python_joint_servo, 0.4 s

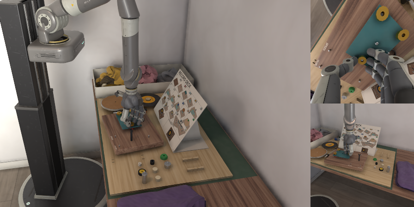R joints 13 58 0 121 29 1 -101, 443 -95 97, 0 0 -100, 53 85 0, 24, tips 0 -25 176, 30 22 178, 0 22 178, -30 21 178. Torso joints 968. Base. Camera 602 -1379 959, -3 87 -50, 100 5 3
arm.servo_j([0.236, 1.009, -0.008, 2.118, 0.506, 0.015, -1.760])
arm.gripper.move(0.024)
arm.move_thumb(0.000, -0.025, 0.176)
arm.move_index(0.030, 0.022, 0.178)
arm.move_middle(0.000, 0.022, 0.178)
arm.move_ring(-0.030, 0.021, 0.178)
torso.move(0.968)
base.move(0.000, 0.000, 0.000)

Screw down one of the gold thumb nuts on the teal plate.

arm.servo_j([0.227, 1.012, -0.014, 2.114, 0.647, 0.020, -1.592])
arm.gripper.move(0.006)
arm.move_thumb(0.000, -0.019, 0.173)
arm.move_index(0.030, 0.020, 0.177)
arm.move_middle(0.000, 0.019, 0.177)
arm.move_ring(-0.030, 0.019, 0.177)
